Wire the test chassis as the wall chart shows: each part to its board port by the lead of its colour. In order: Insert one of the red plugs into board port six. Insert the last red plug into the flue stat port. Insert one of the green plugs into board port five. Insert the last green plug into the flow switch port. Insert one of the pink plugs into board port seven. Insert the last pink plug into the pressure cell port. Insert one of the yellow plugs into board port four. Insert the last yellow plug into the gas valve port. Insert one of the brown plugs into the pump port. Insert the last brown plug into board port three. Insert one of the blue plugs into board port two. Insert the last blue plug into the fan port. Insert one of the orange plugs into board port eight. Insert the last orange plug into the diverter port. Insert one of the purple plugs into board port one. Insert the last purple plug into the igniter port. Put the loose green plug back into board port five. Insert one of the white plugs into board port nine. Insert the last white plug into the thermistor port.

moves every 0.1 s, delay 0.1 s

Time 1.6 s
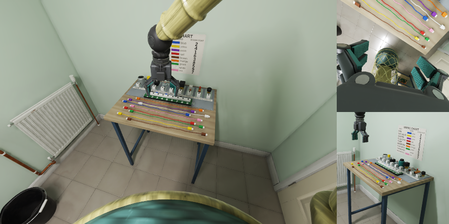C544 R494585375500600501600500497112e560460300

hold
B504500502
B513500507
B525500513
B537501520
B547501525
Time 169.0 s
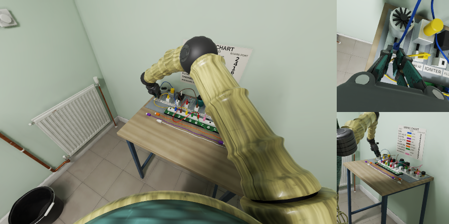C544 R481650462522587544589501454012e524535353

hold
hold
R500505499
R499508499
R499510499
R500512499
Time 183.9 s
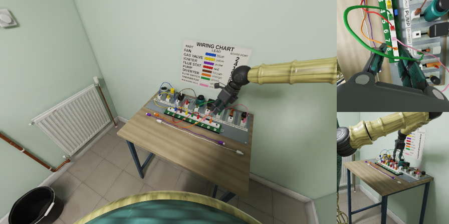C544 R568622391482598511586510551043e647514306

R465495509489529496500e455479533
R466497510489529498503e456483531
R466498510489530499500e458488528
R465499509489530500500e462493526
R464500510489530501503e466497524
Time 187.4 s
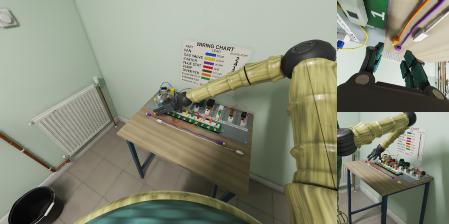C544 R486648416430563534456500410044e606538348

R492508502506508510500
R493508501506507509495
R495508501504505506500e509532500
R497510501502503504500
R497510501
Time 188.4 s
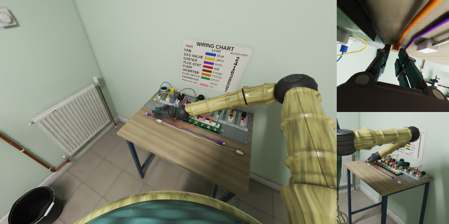C544 R481656417427547550444500417023e614563349

hold
hold
hold
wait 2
R500492500
R500482500
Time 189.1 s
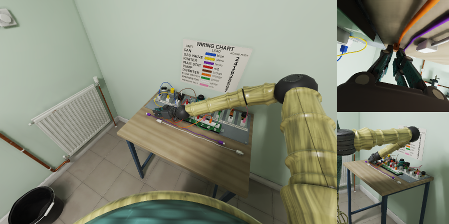C544 R481656417427547550444500417012e615562348

R501471500500499499500
R504464500500497497500
R514461500498493492500
R523464499497488488500
R530470500496484484500
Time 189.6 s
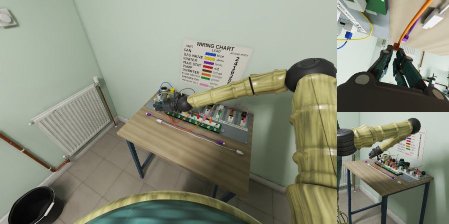C544 R484640417427551546448502414012e614545346

R535476500495481481500
R538479500495480480500e487450486
R538480499495480479500e487460488
R540481500496480479500e484465490
R541483500498479479500e482468491
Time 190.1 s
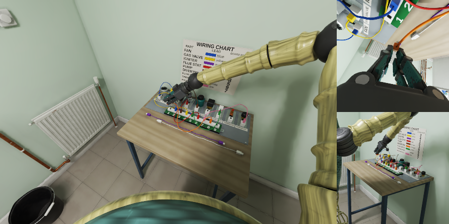C544 R503627416437576518482508402012e610517338

R541486500501479478500e481471492
R542488500503479478500e481473492
R541491500504480479500e482475492
R542493501506480479500e483476491
R542496500508479479500e484476489
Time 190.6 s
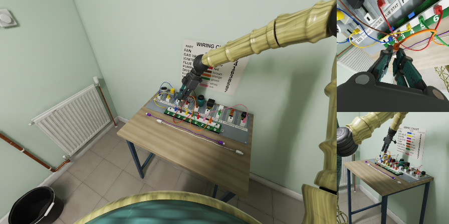C544 R528619417470595502527511404012e602500331

R543497500510479479500e485476488
R543499501512479480500
R542500501513479481500
R541501501513480482500e483476486
R541502501513480482500e480477486
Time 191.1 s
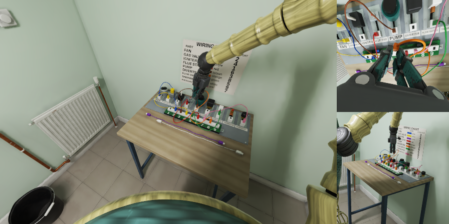C544 R551618417502598518565513425012e595487324

R540505501513480482500e473478489
R536508501512482484500
R527517501509486487500
R519526500506490491500
R509531500504494495500e453507517
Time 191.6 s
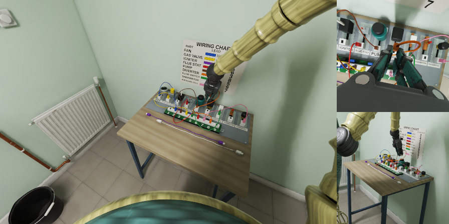C544 R569624418518590540587505451012e576480323

R503532500e461513519
R500527499
R499519499
R499510499
hold
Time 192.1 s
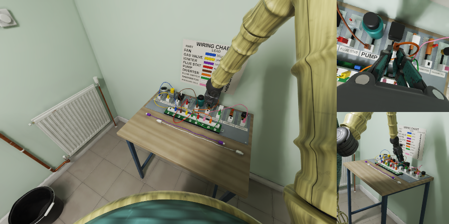C544 R571638418519588543589504454012e562485329

hold
hold
R499505497499500499500
R497511494
R496516493500500499500e478508508
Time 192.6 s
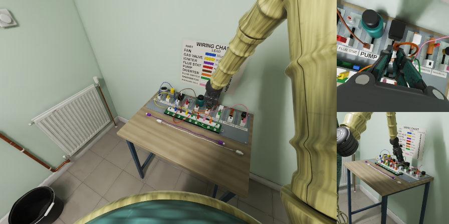C544 R571640417520588543589503454012e559486331

R496517493e486509508
R497515495500500499500e499509507
R499513497e507509506
R499510499e508507505
R499508500
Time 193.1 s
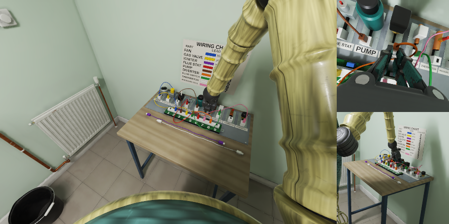C544 R569648414521588543589501454012e557491334

hold
R500502501
R499500503
R498500505
R498499506
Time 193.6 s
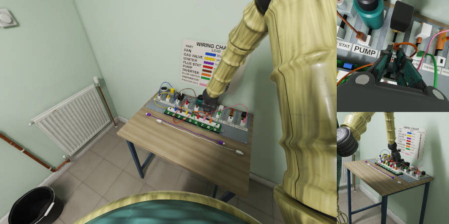C544 R569649415521588543589502454012e557492336

R498499505
hold
hold
R501500498
R501500496
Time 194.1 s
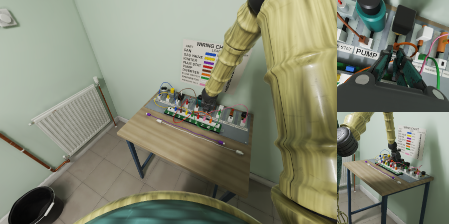C544 R569649417521588543589501454012e555493336

hold
hold
R500500499
hold
R500502499
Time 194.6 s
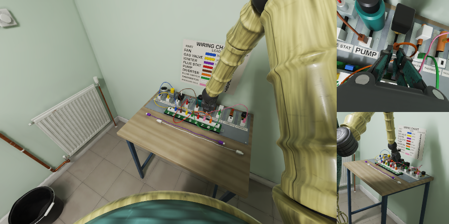C544 R569649416521588543589501454012e557493336

R500503500
R500504500
R500505500
hold
hold
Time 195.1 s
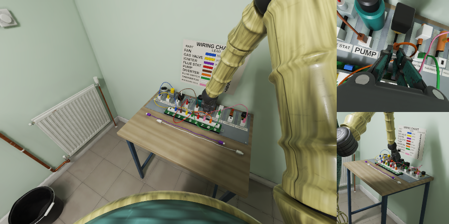C544 R569650416521587544589501454012e559493336

R500502500
R500499500
R500497501
R500497502e490498499
hold
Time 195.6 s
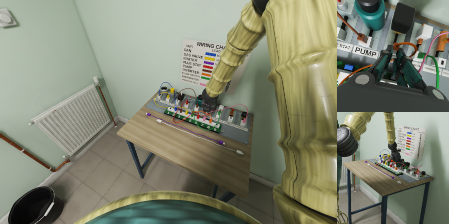C544 R569649416521588543589502454012e556492336

R499501500
R500503500
R500504500
R500504500
R500505500
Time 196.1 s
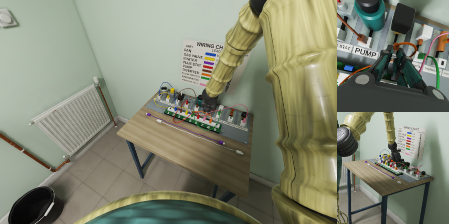C544 R569650416521588543589501454012e556493336

R500505500
hold
hold
R500501500
R500498500
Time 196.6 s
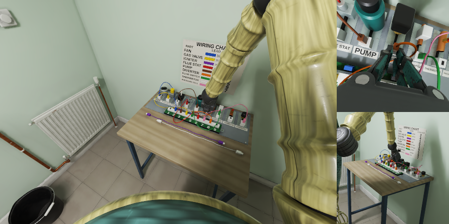C544 R569650416521587544589501454012e558493337

R500496501
R500496501
hold
R500501500
R500503500
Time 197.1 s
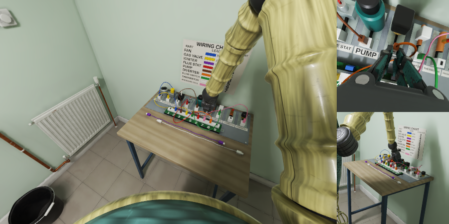C544 R569649416521588543589501454012e555492336

R500504500
R500504500
R500505500
R500506500
hold
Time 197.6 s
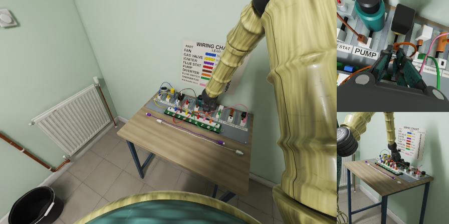C544 R569650417521587544589501454012e558493337

hold
R501502500
R500499500
R499497499
R498497498
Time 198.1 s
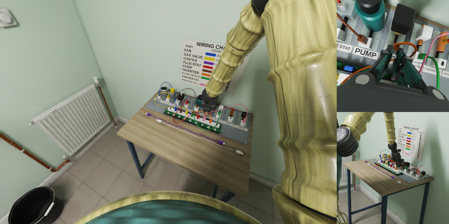C544 R569650416521588543589502454012e556493336

hold
R499501499
R500503499
R500504499
R500504500
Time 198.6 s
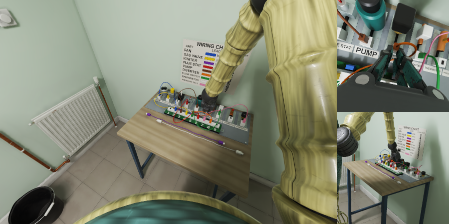C544 R569650416521588543589501454012e557493336

R500505500
hold
R500505500
hold
hold
R500502500e491500500
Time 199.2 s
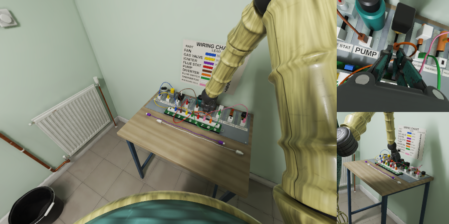C544 R569650416521587544589501454012e558493336

R500498500e487498499
R499497500e491498499
R499497500
R500499500
R500501500
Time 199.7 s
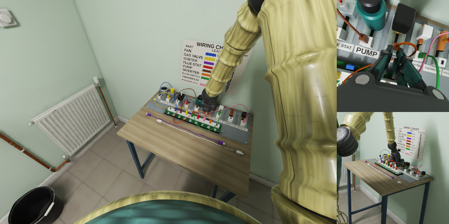C544 R569649416521588543589501454012e555492336

R500503500
R500503500
R500504500
R500505500
R500505500
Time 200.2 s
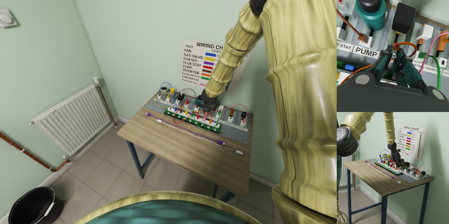C544 R569650416521587544589501454012e558493337

hold
hold
R500502500
R500498500
R501497501
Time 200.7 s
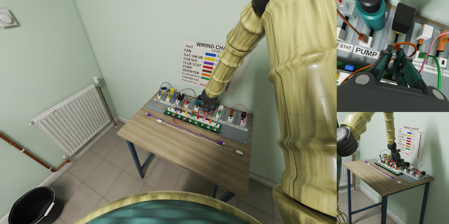C544 R568650416521588543589502454012e557493336

R502497501
hold
R501501500
R500503500
R499504500
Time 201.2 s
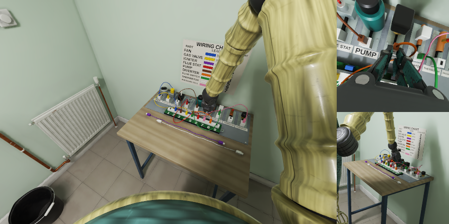C544 R569650416521588543589501454012e556493336

R500504500
R500505500
hold
hold
R501501500
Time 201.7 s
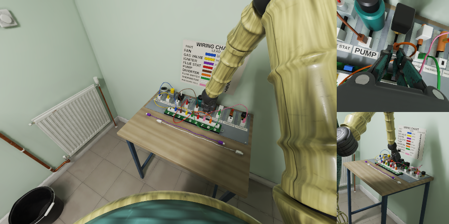C544 R569650416521587544589501454012e558494337

R501498500
R501496501
R500496500e490498498
Re493499499
R499501500
